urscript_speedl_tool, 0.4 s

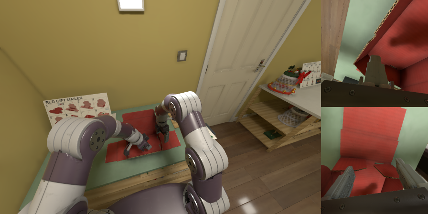R 10 643 430, 2 99 -11, 59 -10 -80, 87. L -73 634 343, 40 91 13, -55 12 82, 0. Base. Camera 724, 0 66 75, 100 0 0

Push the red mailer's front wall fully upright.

speedl(in_tool([-0.001, 0.000, 0.001, 0.00, 0.00, 0.00]), a=5) # right
rq_move(16) # right
speedl(in_tool([0.072, -0.137, 0.019, -0.06, -0.02, -0.39]), a=5) # left
rq_move(255) # left
set_base([0.000, 0.000, 0.000])
